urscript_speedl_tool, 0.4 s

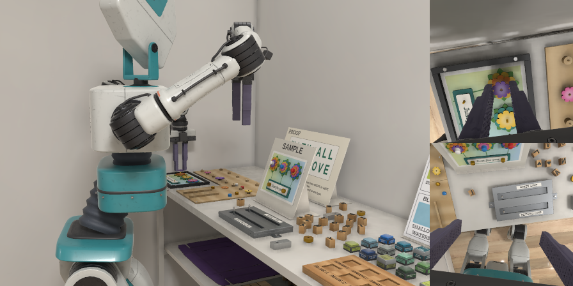R 80 144 1433, 0 100 0, 16 0 -99, 128. L -148 414 1994, 0 100 0, 90 0 43, 27. Base. Camera 448, 0 15 99, 100 0 0

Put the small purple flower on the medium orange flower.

speedl(in_tool([0.000, 0.000, 0.000, 0.00, 0.00, 0.00]), a=5) # right
rq_move(0) # right
speedl(in_tool([-0.001, 0.000, 0.004, 0.00, 0.00, 0.00]), a=5) # left
rq_move(212) # left
set_base([0.000, 0.000, 0.000])
